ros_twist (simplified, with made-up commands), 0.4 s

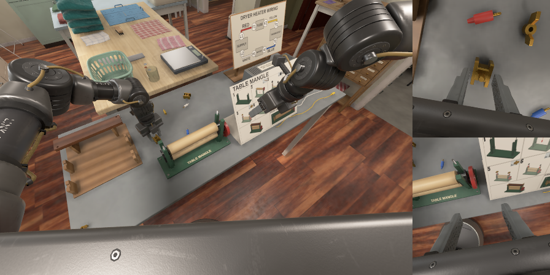R 484 -203 308, 37 21 -91, 50 -87 0, 64. L 582 233 31, 0 0 -100, 66 -75 0, 37. Base. Camera 121 -3 693, 56 -3 -83, -5 -100 0

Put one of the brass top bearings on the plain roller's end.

right_twist: {linear: {x: 0.000, y: 0.000, z: 0.000}, angular: {x: 0.00, y: 0.00, z: 0.00}}
right_gripper: {position: 0.064}
left_twist: {linear: {x: 0.000, y: 0.000, z: 0.001}, angular: {x: 0.00, y: 0.00, z: 0.00}}
left_gripper: {position: 0.000}
cmd_vel: {linear: {x: 0.000, y: 0.000}, angular: {z: 0.000}}
